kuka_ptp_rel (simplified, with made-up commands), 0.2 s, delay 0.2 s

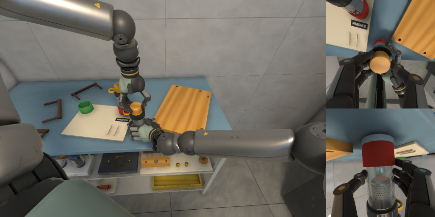R joints 88 -9 -118 93 1 -32 12, 452 358 876, 35 84 -41, -92 38 0, 54, tips 0 -38 145, 23 39 146, 0 34 146, -23 32 146. L joints -22 136 21 118 -60 31 -94, 454 359 990, 0 1 -100, 52 -85 0, 42, tips 0 29 145, 23 -21 146, 0 -31 147, -23 -19 146. Torso joints 653. Base. Camera 126 43 1385, 64 36 -68, 49 -87 0

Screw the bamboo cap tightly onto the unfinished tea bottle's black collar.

R: GRIP(39.8)
L: PTP_REL {A1 0.47, A2 1.19, A3 -1.42, A4 -0.07, A5 1.53, A6 0.67, A7 -12.92}
L: GRIP(27.8)
